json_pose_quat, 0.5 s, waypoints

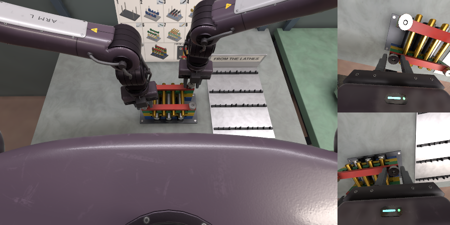R 451 -91 133, 0 0 -100, -5 -100 0, 37. L 361 92 131, 0 -1 -100, 19 -98 1, 37. Base. Head 0 68. Camera 113 0 675, 37 0 -93, 0 -100 0
{"right": {"position": [0.451, -0.091, 0.133], "rotation": [0.002, 1.000, -0.026, -0.001], "gripper": 0.037}, "left": {"position": [0.361, 0.092, 0.131], "rotation": [0.005, 0.995, 0.095, 0.000], "gripper": 0.037}, "base": [0.000, 0.000, 0.000], "head": [-0.001, 1.185]}

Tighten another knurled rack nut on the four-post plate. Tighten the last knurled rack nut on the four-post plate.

{"right": {"position": [0.452, -0.091, 0.133], "rotation": [0.002, 0.863, 0.505, -0.001]}, "left": {"rotation": [0.002, 0.794, 0.608, -0.002], "gripper": 0.038}}
